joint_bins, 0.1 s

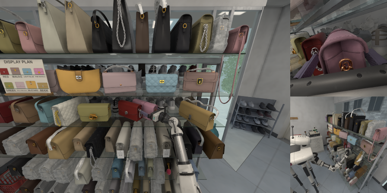R joints 41 55 -33 87 -89 51 -38, 938 -22 1181, 70 71 7, 71 -70 -1, 110. Torso joints 659. Base. Head 0 17. Camera 263 0 1496, 96 0 -29, 0 -100 0

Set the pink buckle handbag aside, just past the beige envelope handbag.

128 128 128 127 129 128 127 162 128 128 128 128 128 128
